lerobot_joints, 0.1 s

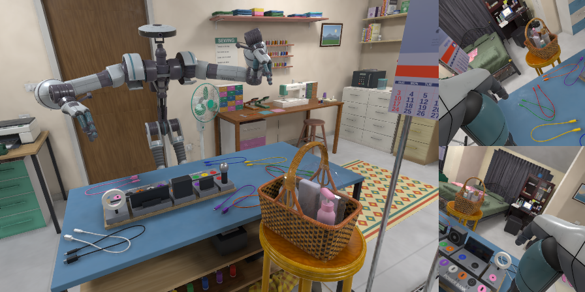R joints 51 78 -30 102 80 -38 11, 738 -494 283, 31 21 -93, 93 13 34, 85, tips 21 -14 152, 22 129 153, 8 54 93. L joints 87 58 -42 105 63 -92 34, 730 360 432, 0 0 -100, -100 0 0, 86, tips 21 14 152, 22 -129 153, 9 -55 93. Torso joints 519. Base. Camera 1830 -459 576, -84 42 -35, 46 89 -4
{"right_j1.pos": 50.8, "right_j2.pos": 77.6, "right_j3.pos": -30.0, "right_j4.pos": 101.6, "right_j5.pos": 79.6, "right_j6.pos": -38.1, "right_j7.pos": 11.5, "right_grip.pos": 72, "right_thumb_x.pos": 21.4, "right_thumb_y.pos": -13.9, "right_thumb_z.pos": 151.8, "right_index_x.pos": 21.8, "right_index_y.pos": 129.4, "right_index_z.pos": 152.5, "right_middle_x.pos": 8.4, "right_middle_y.pos": 54.2, "right_middle_z.pos": 92.9, "left_j1.pos": 87.3, "left_j2.pos": 57.9, "left_j3.pos": -42.2, "left_j4.pos": 104.9, "left_j5.pos": 63.3, "left_j6.pos": -92.3, "left_j7.pos": 34.4, "left_grip.pos": 72, "left_thumb_x.pos": 21.4, "left_thumb_y.pos": 13.8, "left_thumb_z.pos": 151.8, "left_index_x.pos": 21.9, "left_index_y.pos": -129.3, "left_index_z.pos": 152.6, "left_middle_x.pos": 8.8, "left_middle_y.pos": -54.8, "left_middle_z.pos": 93.2, "t1.pos": 518.6, "forward.pos": 0.0, "left.pos": 0.0, "turn_left.pos": 0.0}

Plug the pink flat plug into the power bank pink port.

{"right_j1.pos": 50.4, "right_j2.pos": 76.5, "right_j3.pos": -27.7, "right_j4.pos": 99.7, "right_j5.pos": 84.4, "right_j6.pos": -46.4, "right_j7.pos": 20.1, "right_grip.pos": 71, "right_thumb_x.pos": 21.2, "right_thumb_y.pos": -13.5, "right_thumb_z.pos": 151.9, "right_index_x.pos": 22.2, "right_index_y.pos": 129.5, "right_index_z.pos": 152.5, "right_middle_x.pos": 8.5, "right_middle_y.pos": 54.2, "right_middle_z.pos": 93.2, "left_j1.pos": 87.2, "left_j2.pos": 57.9, "left_j3.pos": -42.2, "left_j4.pos": 104.8, "left_j5.pos": 63.3, "left_j6.pos": -92.2, "left_j7.pos": 34.3, "left_grip.pos": 72, "left_thumb_x.pos": 21.4, "left_thumb_y.pos": 13.5, "left_thumb_z.pos": 151.9, "left_index_x.pos": 22.2, "left_index_y.pos": -129.5, "left_index_z.pos": 152.5, "left_middle_x.pos": 8.8, "left_middle_y.pos": -54.8, "left_middle_z.pos": 93.1, "t1.pos": 518.8, "forward.pos": 0.0, "left.pos": 0.0, "turn_left.pos": 0.0}
